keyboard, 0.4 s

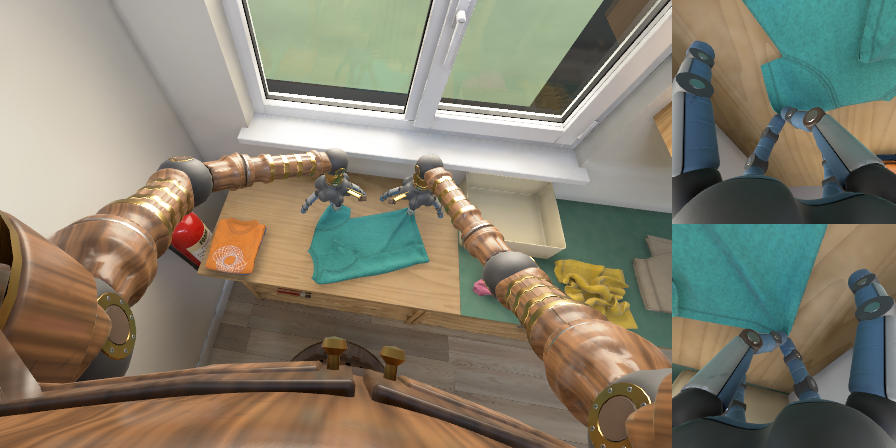R 294 1008 612, 4 99 11, 33 -11 94, 0, tips 0 -8 178, 115 0 177, -3 6 181, -116 0 177. L -11 975 610, -2 99 12, 28 12 -95, 0, tips 0 7 179, 121 0 176, 0 -11 180, -116 0 177. Base. Camera 1895, 0 88 47, 100 0 0

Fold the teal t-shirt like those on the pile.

R> d2 r7 s11 i5 q12 l1 L> d7 r25 s33 i5 e2 j2
